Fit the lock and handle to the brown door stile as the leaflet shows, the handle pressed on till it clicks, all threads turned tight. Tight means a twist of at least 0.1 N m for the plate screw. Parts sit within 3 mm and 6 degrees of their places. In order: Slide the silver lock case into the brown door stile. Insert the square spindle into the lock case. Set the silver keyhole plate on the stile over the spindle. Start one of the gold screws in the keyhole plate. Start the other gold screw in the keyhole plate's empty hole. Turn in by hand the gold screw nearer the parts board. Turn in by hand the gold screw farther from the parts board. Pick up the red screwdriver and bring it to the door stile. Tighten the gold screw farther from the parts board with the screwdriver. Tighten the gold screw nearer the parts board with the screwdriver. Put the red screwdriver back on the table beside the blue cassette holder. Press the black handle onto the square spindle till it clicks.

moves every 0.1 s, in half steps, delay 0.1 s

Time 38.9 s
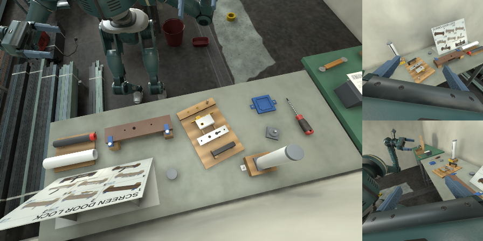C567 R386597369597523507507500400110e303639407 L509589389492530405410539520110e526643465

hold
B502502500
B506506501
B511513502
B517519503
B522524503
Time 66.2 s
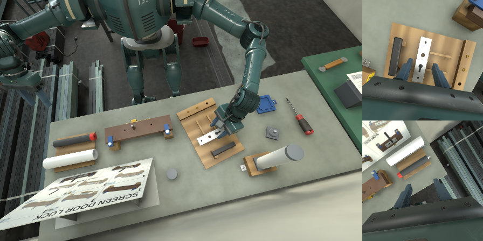C567 R361630323496593463401500511056e317611394 L532662307469594485455499590050e567613388

L500500500
L500504500
L497520497
L495536497
L492548497500498503500
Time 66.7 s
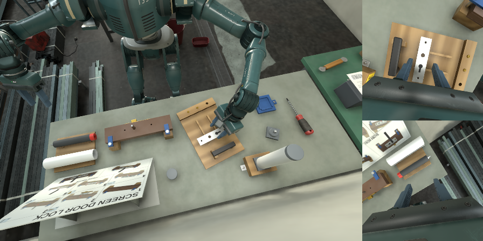C567 R361630323496593462401500511056e317611394 L531665307469594484455500590050e567615388

L492548497
L495538497
L496524498
L497512500
hold
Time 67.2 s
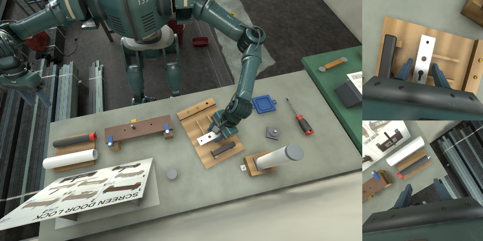C567 R361630323496593463401500511056e317611394 L530674306468593484455500589050e565618387

hold
L500500500500500500460
L500500500500500500460
L500500500500500500460
L500500500500500500463
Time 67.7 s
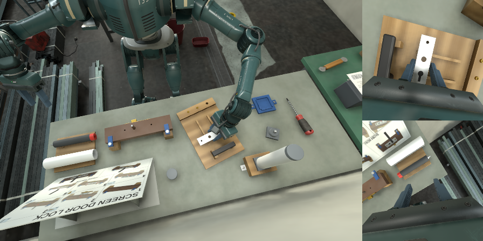C567 R361630323496593462401500511056e317611394 L530675306468593484455500589036e565618387

hold
hold
L499474498e503482497
L494446500500502500500
L473424502500504500500
L447418503500506500500
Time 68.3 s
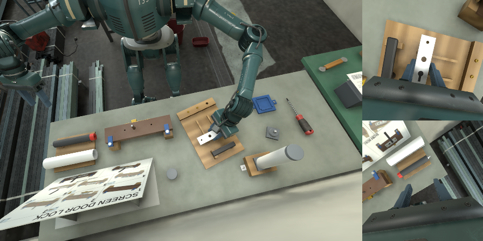C567 R361630323496593463401500511056e317611394 L529667306468593484455500590035e566614387

L420430505500508500500
L402450508500508500500
L392468509500508500500
L387478507500510500500
L387488507500510500500
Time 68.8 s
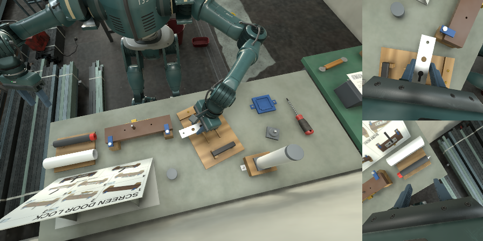C567 R361630323496593463401500511056e317611394 L504653308467593486462500593035e560611378

L386492509500510500500
L386494509500510500500
L387494510498510501500
L386494509498510501500
L387494510498510501500
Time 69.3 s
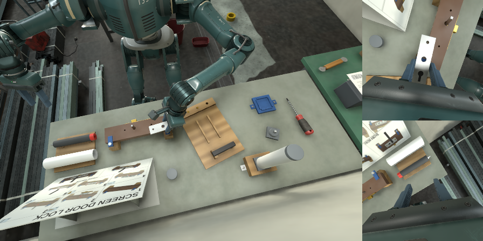C567 R361630323496593463401500511056e317611394 L474651310466594489471500596035e545611365

L392500509500508500500
L399506508500506500500e430494465
L419512507498504501500
L443514504498504501500
L470510502
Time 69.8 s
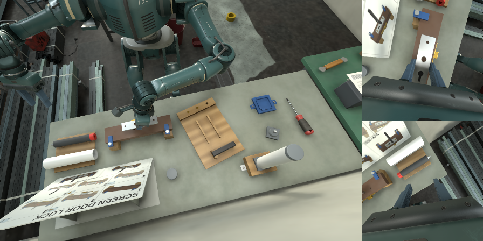C567 R361630323496593462401500511056e317611394 L447652312466594491477501597035e528611357

hold
hold
hold
L500502500501500502500
L501506502
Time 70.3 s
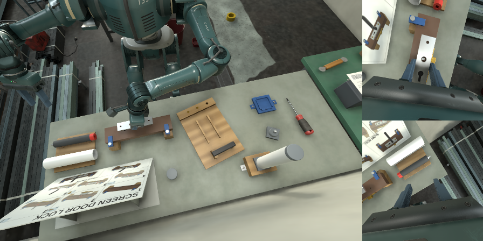C567 R361630323496593462401500511056e317611394 L445653312465593491478501598035e527612357

L503510500501498502500
L502510499
L500510500
L500510500
L500510500
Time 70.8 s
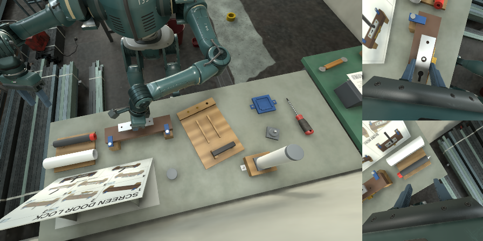C567 R361630323496593463401500511056e317611394 L445656312464593492477500597035e528613357

L500510500
L500510500
L500510500
L500510500
L500510500
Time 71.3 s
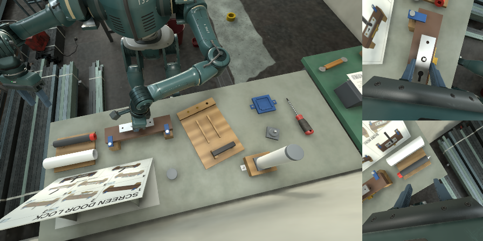C567 R361630323496593463401500511056e317611394 L445659312464593492477500597035e528614357

L500510500
L500510500
L500510500
L500510500
L500510500
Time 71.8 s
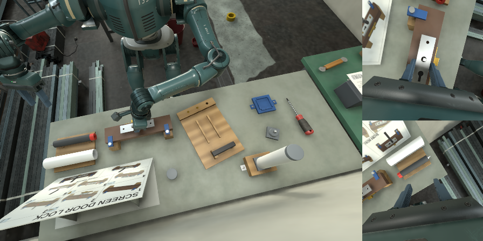C567 R361630323496593463401500511056e317611394 L445662312464593492477500597035e528616358

L501510502
L501508502
L500504500
hold
hold
L501502502502500499511
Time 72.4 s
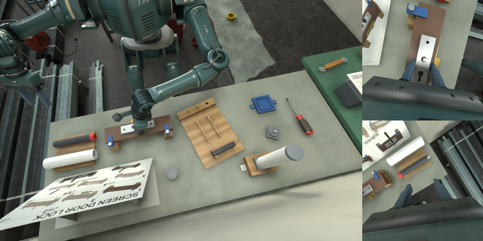C567 R361630323496593462401500511056e317611394 L445663312464593492477500597035e528617358

L501500502
L502500499500500500500
L502500499
hold
hold
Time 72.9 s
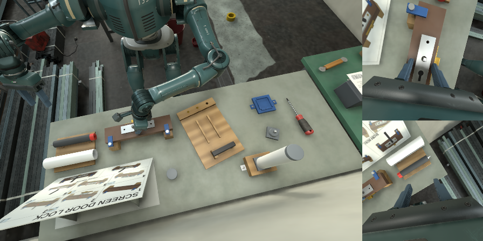C567 R361630323496593463401500511056e317611394 L446663313465593492477500597046e528616358

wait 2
L500474500503494500500
L507450502507484499500
L533442514515464495500
L566454528522440492500
L589482536528422489500
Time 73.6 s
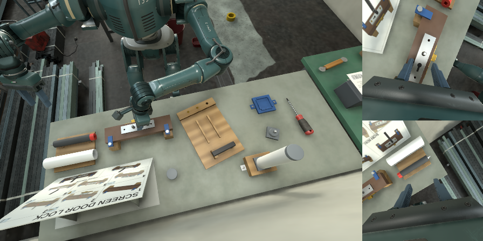C567 R361630323496593462401500511056e317611394 L453653316469595493452491587046e533611359

L598510540529412488500
L601522540527408485500
L599524541524406485500
L599524541521404485500
L600524543518406484500
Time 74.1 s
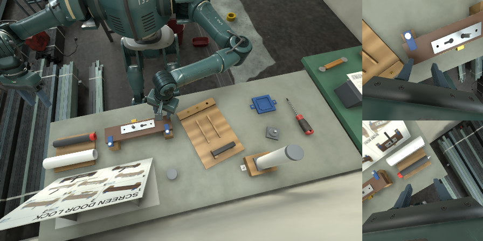C567 R361630323496593462401500511056e317611394 L477656325484599496405486526046e547610367

L599522541514414485500
L592520539510424487500
L574516531505444488500e541490541
L554512522503464492500e526492530
L529506512503482495500
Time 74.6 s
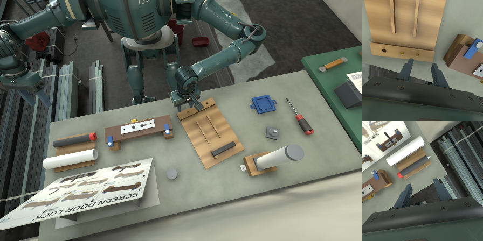C567 R361630323496593463401500511056e317611394 L502662336498600499410498457046e563609381

L510502505502494499500
hold
L499500498
hold
hold
L502520499500500500480
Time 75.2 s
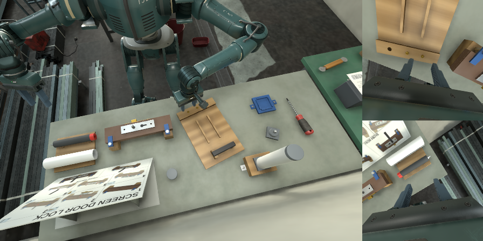C567 R361630323496593463401500511056e317611394 L503662336499600500411499455046e563609382

L502540499
L502550499502502499500
L502548499
L500538500
L498526501
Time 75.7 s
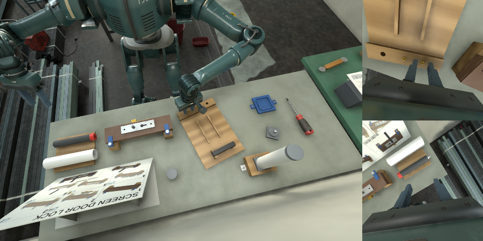C567 R361630323496593463401500511056e317611394 L503673336500600501411500455026e562613382

L498514501
L500504500
hold
hold
L500502500501500502474
hold
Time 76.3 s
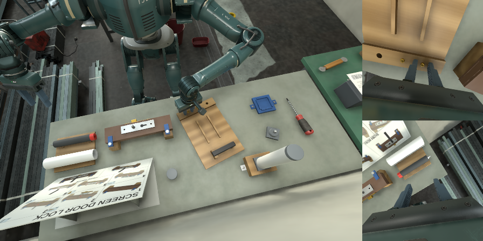C567 R361630323496593462401500511056e317611394 L503675336499600500411500455026e562615382

hold
L500502500
hold
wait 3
L500476500
L497446497500498500500
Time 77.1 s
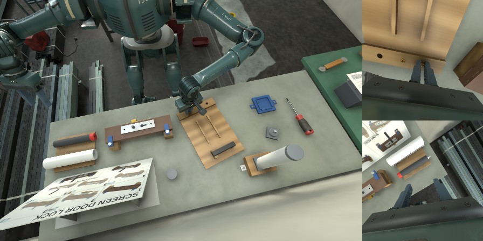C567 R361630323496593462401500511056e317611394 L503675336499600501411500455010e562614382

L485418492499488498500
L468408488500478497500
L444414477502470499500e458466449
L421432470500464500500e441468437
L406452465499460498500
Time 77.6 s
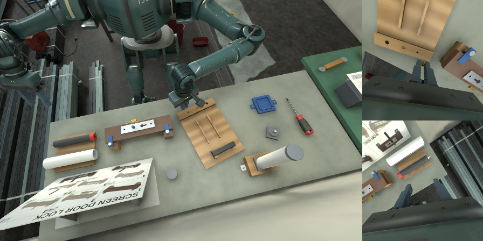C567 R361630323496593463401500511056e317612394 L494654332499600501420500440010e554606372

L399466463499460498500
L395478461499458498500
L394486460497456500500
L395490461497456500500
L395492461498456501500
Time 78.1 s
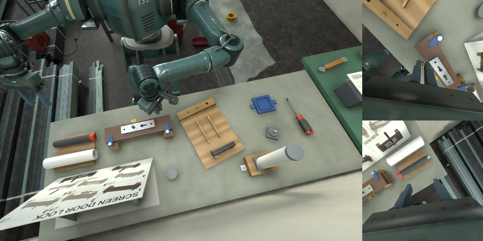C567 R361630323496593463401500511056e317612394 L469646323501600500446501416010e534603359

L394498460498458501500
L397508460499462498500
L405526463499466498500
L417542468497470500500
L439550476496478501500
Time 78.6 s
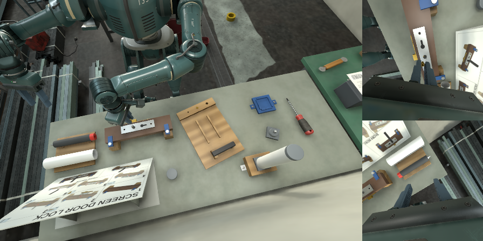C567 R361630323496593463401500511056e317612394 L439649312502600501483501401010e498602352

L463546484497486500500
L485528492498492501500
L496510495
hold
hold
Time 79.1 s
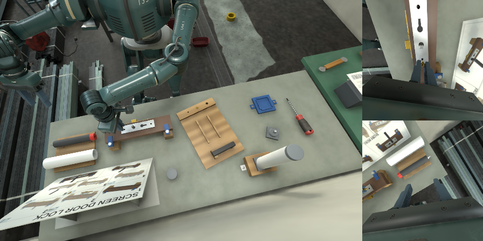C567 R361630323496593462401500511056e317612394 L432656309501600499493499400010e492605353

hold
L501504502501490502500
L503508503501482502500
L501510502501478502500
L500510500500476500500
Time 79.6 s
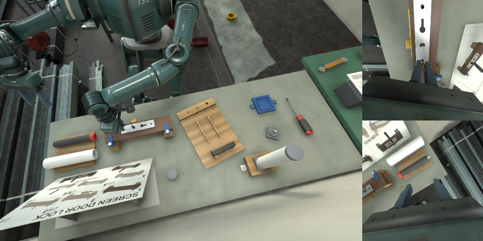C567 R361630323496593463401500511056e317612394 L432658309500600500504500400010e493606353

L500508500500476500500
L500508500500478500500
L500508500500482500500
L500510500500484500500
L500510500
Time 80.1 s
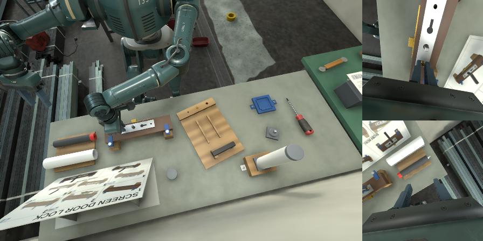C567 R361630323496593463401500511056e317612394 L432660309500600500523500403010e493607353

L500508500
L500508500
L500510500
hold
L500500500
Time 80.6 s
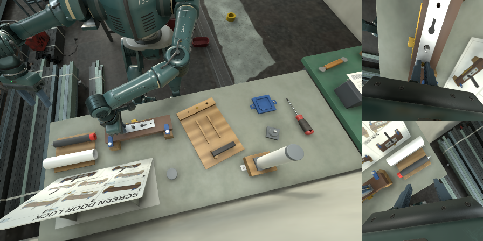C567 R361630323496593462401500511056e317611394 L432662309500600500524500403010e493608353

hold
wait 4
L498500501500508500500
L498502501500548500500
L498502501500592500500
L498504501500612500500
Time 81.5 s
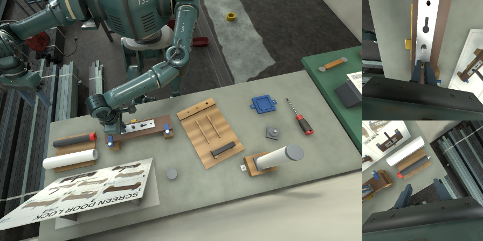C567 R361630323496593462401500511056e317611394 L432662309500600500489500401010e493608353

L498504501500616500500
L498504501500618500500
L498504501500618500500
L498504501500616500500
L498504501501616502500
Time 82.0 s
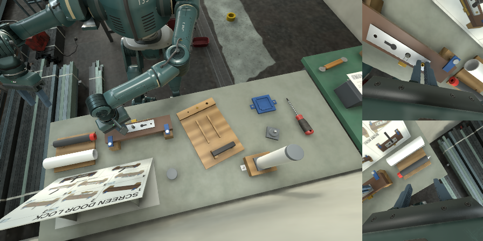C567 R361630323496593462401500511056e317612394 L432662309500600499407500463010e493607353

L498504501501618502500
L498504501500618500500
L498504501500618500500
L498504501500616500500
L498504501501618502500
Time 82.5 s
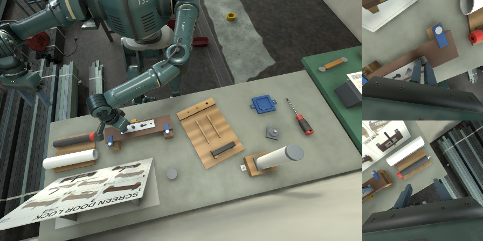C567 R361630323496593462401500511056e317612394 L432662309499600499418500558010e494606353

L498504501501616502500
L498504501500616500500
L498504501500618500500
L498504501501618502500
L498504501501616502500
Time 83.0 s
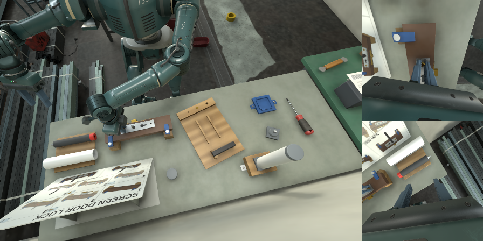C567 R361630323496593462401500511056e317612394 L432662309499600500524500597010e493605353

L498504501500618500500
L498504501500618500500
L498504501500618500500
L498504501501616502500
L498504501501618502500
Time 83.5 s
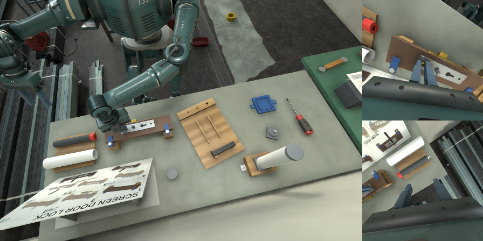C567 R361630323496593462401500511056e317612394 L432662309499600501597500523010e493605353

L498504501498618501500
L498504501498616501500
L498504501500608500500
L498504501502570499500
hold
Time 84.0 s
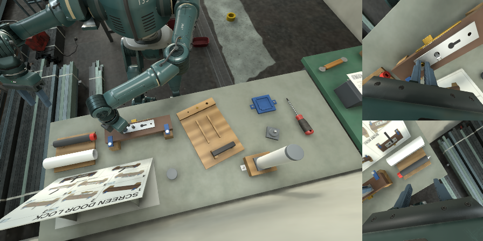C567 R361630323496593462401500511056e317612394 L432662309500600500576500435010e493605353

hold
hold
L498502501500500500512
L498500501
hold
hold
